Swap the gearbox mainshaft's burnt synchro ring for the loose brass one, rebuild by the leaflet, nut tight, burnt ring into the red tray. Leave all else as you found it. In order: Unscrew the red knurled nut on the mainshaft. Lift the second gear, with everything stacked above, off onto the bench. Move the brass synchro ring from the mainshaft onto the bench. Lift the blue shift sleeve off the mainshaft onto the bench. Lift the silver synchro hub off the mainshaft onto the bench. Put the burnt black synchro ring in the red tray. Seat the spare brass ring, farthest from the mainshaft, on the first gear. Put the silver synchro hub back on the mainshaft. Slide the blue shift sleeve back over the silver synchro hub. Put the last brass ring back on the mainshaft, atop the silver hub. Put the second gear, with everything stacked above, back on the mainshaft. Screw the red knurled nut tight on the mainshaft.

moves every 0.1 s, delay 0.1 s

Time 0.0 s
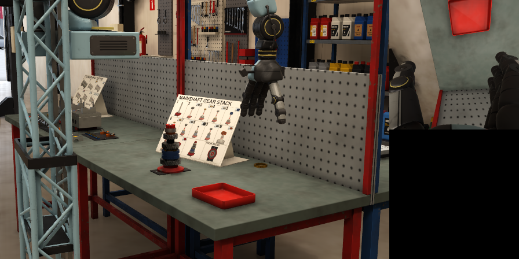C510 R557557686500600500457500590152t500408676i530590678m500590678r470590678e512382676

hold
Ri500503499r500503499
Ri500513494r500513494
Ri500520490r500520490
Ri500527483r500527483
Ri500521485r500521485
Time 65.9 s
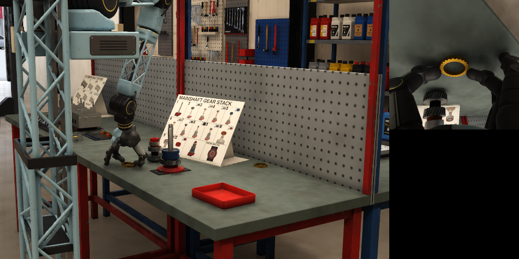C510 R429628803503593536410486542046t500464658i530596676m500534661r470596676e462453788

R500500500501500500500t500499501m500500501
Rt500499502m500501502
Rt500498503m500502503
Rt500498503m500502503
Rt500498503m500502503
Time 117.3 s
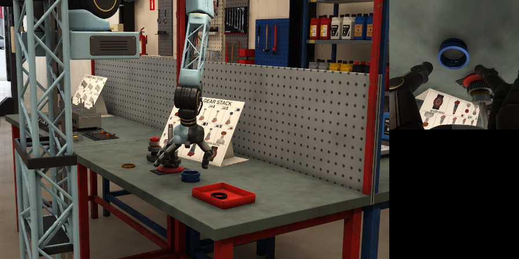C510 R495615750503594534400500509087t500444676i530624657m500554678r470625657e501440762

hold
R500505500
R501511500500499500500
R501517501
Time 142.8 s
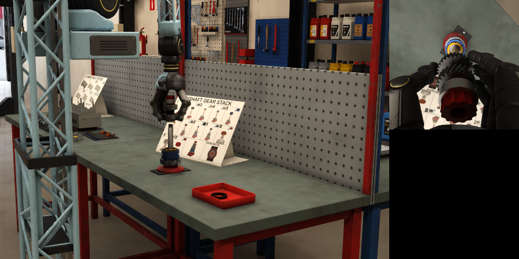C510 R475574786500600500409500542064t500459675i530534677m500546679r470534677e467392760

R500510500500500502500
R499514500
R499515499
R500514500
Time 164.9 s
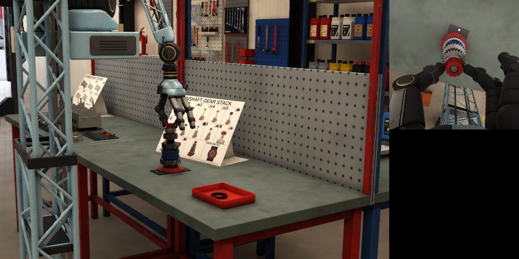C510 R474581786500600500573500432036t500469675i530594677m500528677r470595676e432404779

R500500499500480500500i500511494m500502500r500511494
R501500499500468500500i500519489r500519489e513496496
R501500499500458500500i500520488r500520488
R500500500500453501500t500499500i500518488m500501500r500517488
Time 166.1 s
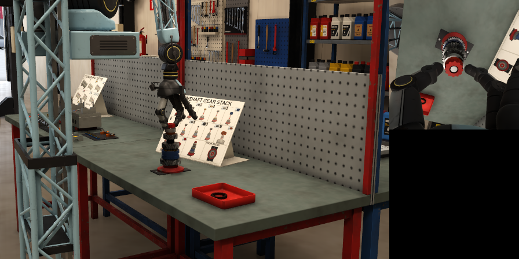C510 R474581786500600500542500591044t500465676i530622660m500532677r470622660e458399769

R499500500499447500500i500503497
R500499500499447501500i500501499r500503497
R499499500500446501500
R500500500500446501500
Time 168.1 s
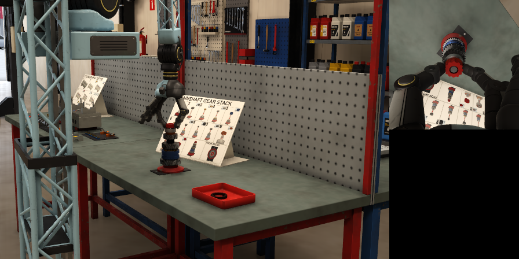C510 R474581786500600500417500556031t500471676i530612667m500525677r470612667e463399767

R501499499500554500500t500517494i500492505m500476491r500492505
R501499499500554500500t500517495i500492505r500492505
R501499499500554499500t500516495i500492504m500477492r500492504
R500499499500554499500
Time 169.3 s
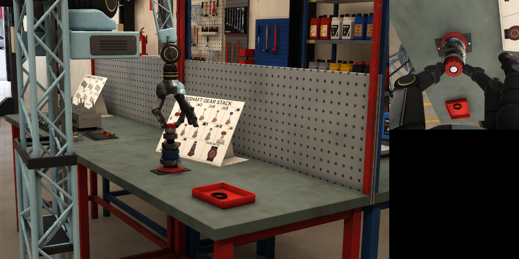C510 R474581786500600500599500516031t500471676i530595676m500525678r470595676e445401775

R500499499500549500500t500512496m500483494
R499499499500546499500t500509497m500487496
R500499499500539499500t500503499m500495499
R500499499500528500500t500499500m500499500e482505505
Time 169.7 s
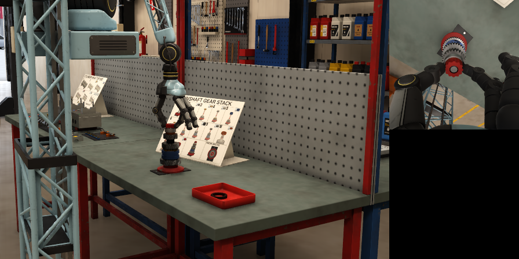C510 R474581786500600500586500448032t500471676i530595676m500526678r470595676e435404778

R500499499500505500500m500501500
R500499499500483500500t500500499
R501499499500466500500t500499500m500501500
R501500500500457500500t500497500m500502500
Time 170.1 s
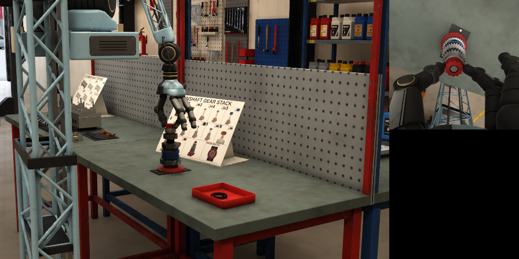C510 R474581785500600500586500449035t500469676i530595676m500527678r470595676e436403778

R500500500500451500500t500495500i500510495m500505500r500510495
R500500500499449500500t500496500i500517491r500517491
R501500500499448501500t500498500i500517490r500517490e522495492
R500500500500447501500i500516489r500516489e524496491
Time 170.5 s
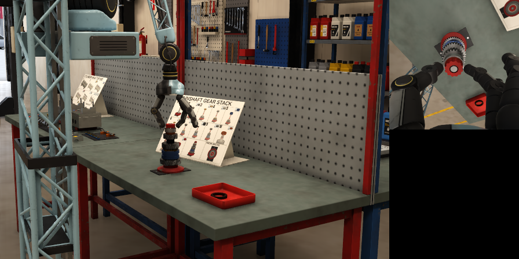C510 R474581786501600499598499518044t500465676i530607670m500532678r470607670e446400774

R500500500500446501500t500501500i500513490r500513491
R501500500500446501500i500510493r500509493
R500500500500446501500i500506495r500506495
R500500500500446500500
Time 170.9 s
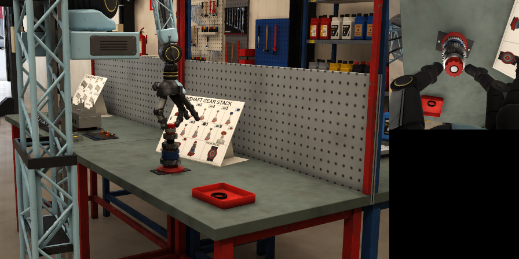C510 R474581786500600500564500577044t500465676i530622659m500532678r470623659e453399771

R500499500500447500500r500503497
R500499500500447501500i500501499r500505496
R500500500500446501500
R500500500500446500500
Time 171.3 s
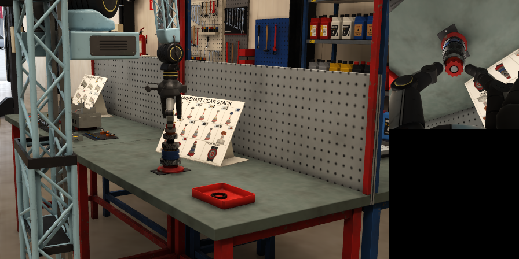C510 R474581786500600500480500598044t500465676i530624657m500532678r470623659e461399768

R499500500500447500500r500501499
R499500500500447500500
R500500500500446500500
R500500499500446501500t500501500m500499500
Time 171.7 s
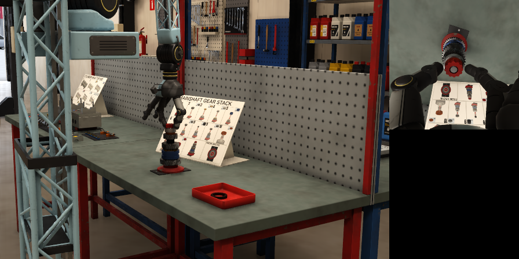C510 R474581786500600500416500554044t500465676i530624657m500532678r470625657e464399766

R500499499499447501500t500504500m500496500
R499500499500447500500t500505500m500495500e505500498
R500500500500454500500t500505500m500495500
R499500500500464500500t500504499m500495499r500499501
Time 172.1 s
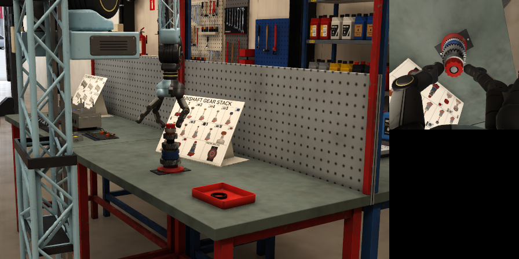C510 R474581786500600500402500479037t500469676i530624657m500528678r470625657e468399765

R500500500500478500500t500513496i500496504m500481494r500495504
R500500499500491500500t500521492i500493506m500469487r500493506
Rt500522492i500493506m500468486r500493506
Ri500492506m500470487r500492506
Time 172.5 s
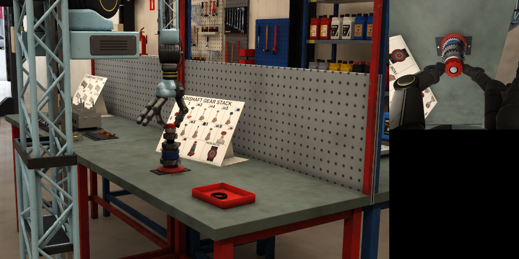C510 R474581786500600500412500453031t500471675i530620661m500525677r470620661e469399764

Rt500520493i500492506m500472489r500492506
R500499500500507500500i500492506m500473489r500492506
R500499500500518500500t500519494i500492505r500492505
R500499500500532500500i500492505m500474490r500492505
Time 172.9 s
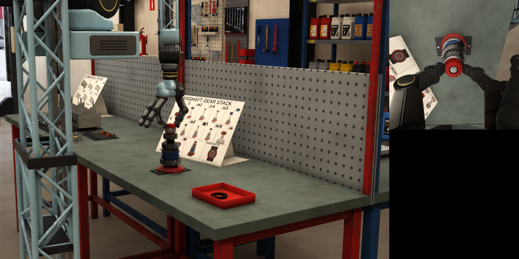C510 R474581786500600500408500460031t500471675i530610668m500525677r470611668e469399764

R500499500500545499500i500492505r500494504
R500499500500552499500t500518494i500492505r500494503
R500499500500554499500i500494503m500475490r500496502
R501499500501554500500
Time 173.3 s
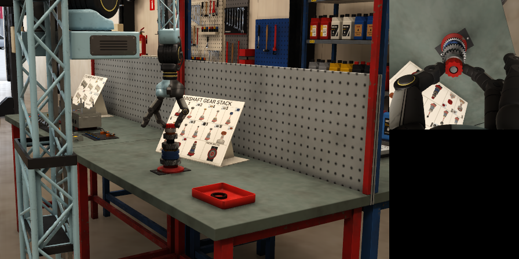C510 R474581786500600499401500515031t500471675i530602673m500525677r470603673e466399766

R501499500501554500500t500517495m500476491r500497501
R501499500500554499500i500498501
R501499500500554499500t500516495i500497501m500476491r500497501e485500507
R501499500500554500500t500515495m500477492r500496501
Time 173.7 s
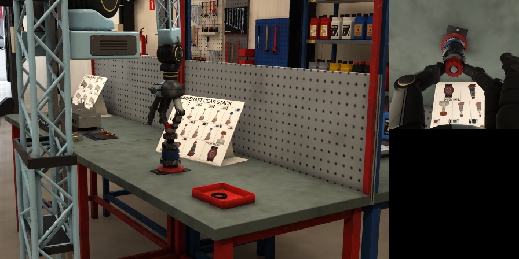C510 R474581786500600500449500586031t500471676i530597675m500525678r470598675e461399768

R501499499500554500500i500498501m500478492r500497501
R501499499500554500500t500514496m500479493
R501499499500554499500m500480493
R501499499500554499500
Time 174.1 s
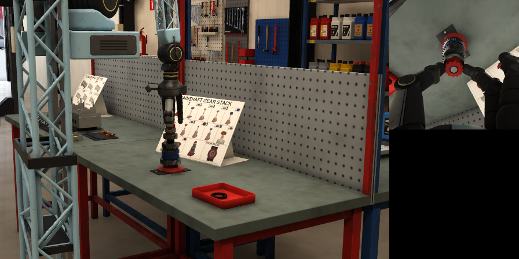C510 R474581786500600500526500597031t500471676i530595676m500525678r470595676e457399770

R501499498500554500500t500513496m500481494e479502509
R500499498500554500500m500482494
R500499499500554500500
R500499498500553499500t500512496
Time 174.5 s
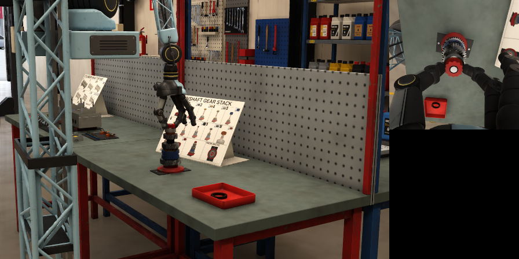C510 R474581786500600500587500549031t500471676i530595677m500526678r470595676e448400774

R500499498500552499500m500483494
R500499499500550500500
R500499499500548500500
R500499499500545500500t500508498m500489497e473508509
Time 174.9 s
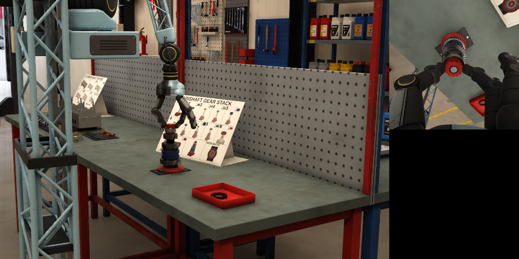C510 R474582786500600500597500476031t500471676i530595677m500525678r470595676e438403777

R499499499500537499500t500502499m500497499
R499499499500524499500t500499500m500501500
R500499499500501500500
R501500499500479500500t500499500m500500499
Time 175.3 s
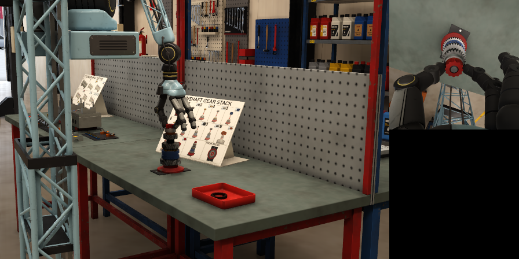C510 R474581786501600500577500436034t500470676i530595677m500527678r470595676e432405779

R501500499499464500500t500499500m500501500
R500500499499457500500t500497500m500504500e517495494
R500499500500453501500t500495499i500512493m500505500r500512494
R501500500500451501500t500497500i500517491m500504500r500517491e525494491
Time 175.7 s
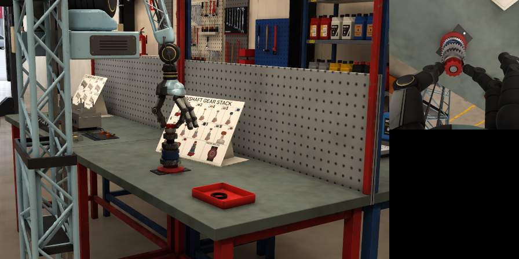C510 R474581786501600500599499483039t500467676i530595676m500529678r470595676e441402776

R501500500500449501500i500517490r500517490
R500500500500447501500i500516489r500515489
R500499500500446500500i500512491r500513491
R501500500500445500500i500509492
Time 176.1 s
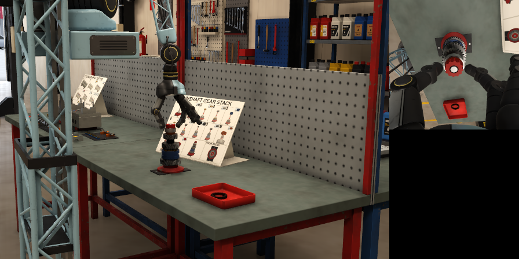C510 R474581786500600500588500547044t500465676i530615665m500532678r470614665e449400773

R500500500500445501500i500505495r500505496
R500500500500446501500i500504497
R500500500500446500500r500503497
R500500500500446500500i500504496
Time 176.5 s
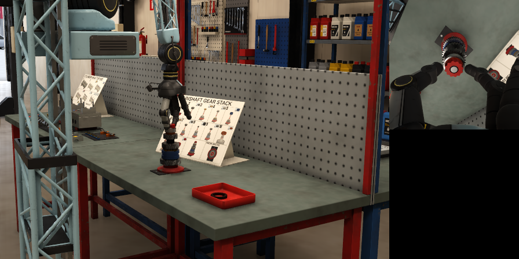C510 R474581786500600500517500598044t500465676i530622659m500532678r470622660e459399769

R499499500499446501500
R500499500499446501500
R500500500500446500500
R500500500500446500500t500501500r500503497
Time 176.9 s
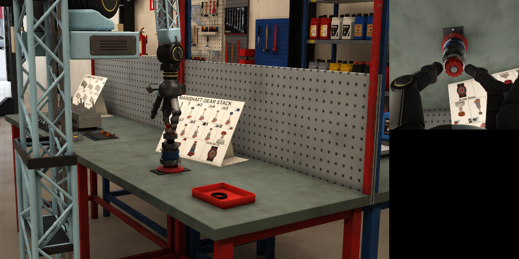C510 R474581786500600499441501581044t500465676i530625657m500532678r470622659e463399767

R499500500500446500500t500504500m500497500e506500497
R499500500500446501500t500505500m500496500
R500500499500453501500t500505500m500496500r500503497
R500500499500464500500t500505500m500496500
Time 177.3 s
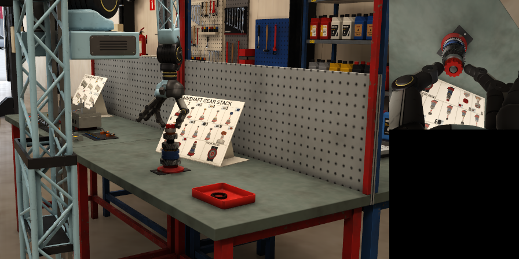C510 R474581786500600500401500515038t500468676i530625657m500529678r470621660e467399765

R500500499500478500500t500500499m500496500e499500500
R499500500500491500500t500501500m500500501
Rt500513496i500496503m500483494r500502498
Rt500525491i500493506m500466485r500498501
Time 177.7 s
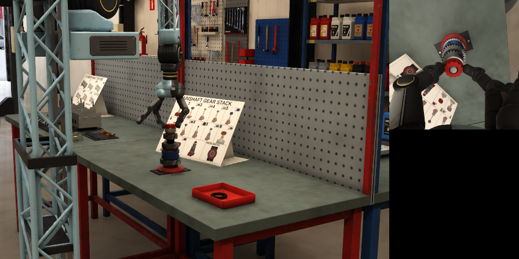C510 R474582786500600500401500487035t500469676i530625657m500527678r470621661e466399765

Rt500532486i500492506m500456477r500495504
R500499500500507500500i500492506m500457478r500494505
R500499500500517500500t500531487i500492506r500495503
R500499501500530500500i500492505m500457478r500496502
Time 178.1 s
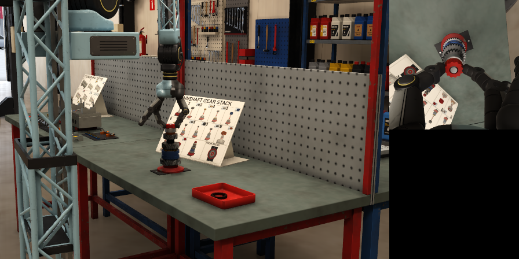C510 R474582786500600500400500494030t500472675i530615664m500525677r470612667e466399765

R500499501500542499500i500492505r500496502
R500499500500549499500i500492505r500492505
R500499500500552499500i500492504r500492505
R501499500500552499500i500492504r500492504
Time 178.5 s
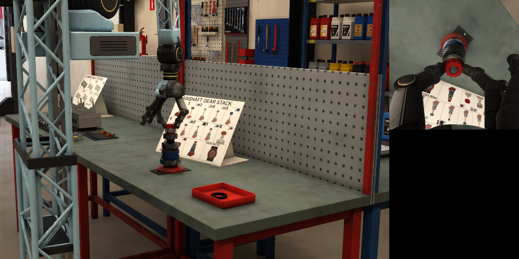C510 R474582786500600500415500553030t500472675i530605671m500525677r470605672e463399767

R501499500500551499500i500493504r500496502
R501499500500551499500r500497501
R501499500500551499500i500496503r500496502
R501499500500551499500
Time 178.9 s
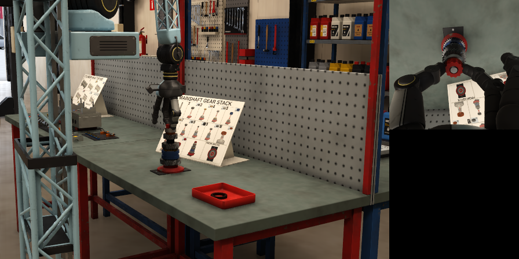C510 R474582786500600500466500594030t500472675i530598674m500525677r470599674e461399768

R501499500500551499500
R501499499500552500500e482501508
R501499499500552500500
R501499499499553500500
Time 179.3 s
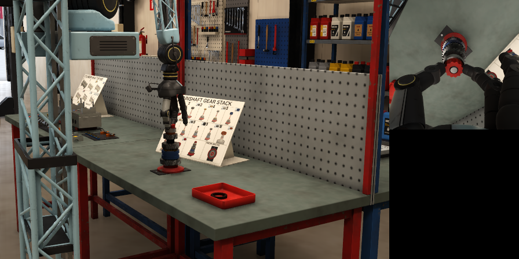C510 R474582786500600500547500588030t500472675i530595676m500525677r470596676e455400771

R501499499499552500500
R501499499500546500500
R500499498500539500500
R500499498499535500500
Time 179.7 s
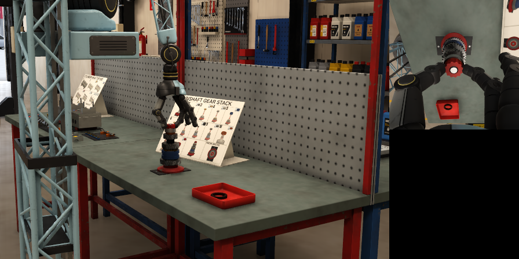C510 R474582786500600500594500535030t500472675i530595676m500525677r470596676e447401774

R500499499499533500500
R500499499500533500500
R500499498500533500500
R500499498500533500500e478506508
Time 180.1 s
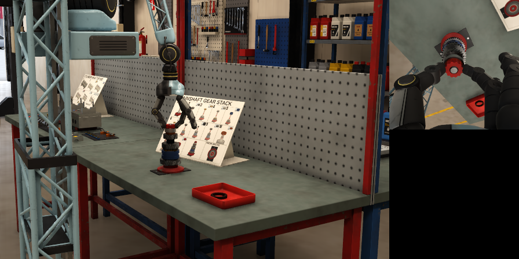C510 R474582786500600500599500487030t500472675i530595676m500525677r470596676e439403777

R500499499500533500500
R500499499500528500500
R500499499500520500500
R500500499500497500500
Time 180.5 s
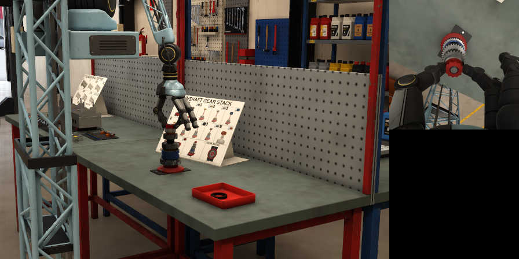C510 R474582786501600500585500447030t500472675i530595676m500525677r470596676e433405779

hold
hold
hold
hold
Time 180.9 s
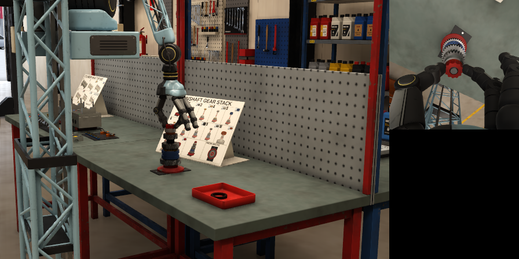C510 R474582786501600500588500452030t500472675i530595676m500525677r470596676e434404779

R500499498t500525491i500499500m500464484r500499500
Rt500510497m500485495
R500498498t500499500i500501500m500500501r500501500
R500497498t500500499i500501500m500499500r500501500
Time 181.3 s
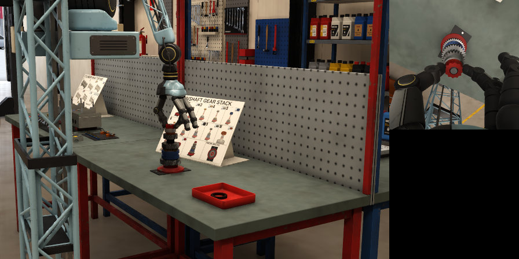C510 R474582786501600500588500452032t500471676i530595676m500526678r470595676e434404779

R499495498t500501500m500500499
R499491498t500501499m500500499
R500483499t500499499m500501499
R500476499t500495500i500507497m500506500r500507497e482484492
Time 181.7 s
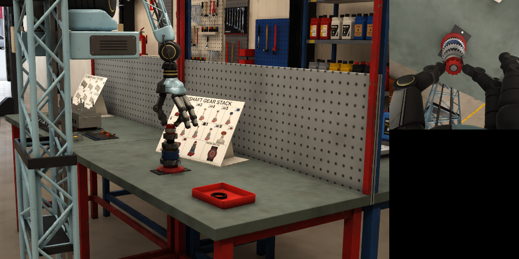C510 R474578786501600500588500452034t500470675i530596676m500527677r470596676e432401777

R500466500t500491501i500516491m500510501r500516491e476478488
R499460500t500497501i500520487m500503501r500520487e473474485
R500459500t500496500i500517488m500503500r500517488e474474483
R500464500t500495500i500512491m500505500r500512491e477478484
